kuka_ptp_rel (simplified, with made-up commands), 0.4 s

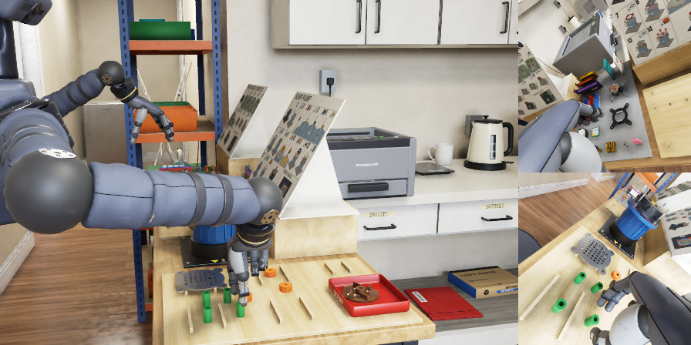R joints 111 100 -124 110 117 -61 -70, 360 -407 53, 0 0 -100, 36 93 0, 29, tips 15 25 125, 23 69 126, 6 69 125, -10 40 66, -22 39 60. L joints 65 71 -42 126 70 -90 47, 471 305 240, 0 0 -100, -100 0 0, 96, tips 15 12 123, 21 -106 124, 4 -106 125, -13 -107 122, -28 -104 102. Torso joints 639. Base. Camera -62 -1149 446, 52 83 -20, 85 -53 -1

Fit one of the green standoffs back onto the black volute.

R: PTP_REL {A1 -0.28, A2 -0.16, A3 -0.33, A4 0.01, A5 0.01, A6 0.61, A7 -0.20}
R: GRIP(26.6)
R: SET_thumb({thumb_x 0.0, thumb_y 3.2, thumb_z 0.0})
R: SET_index({index_x -0.1, index_y -3.6, index_z 0.6})
R: SET_middle({middle_x 0.0, middle_y -2.2, middle_z 0.1})
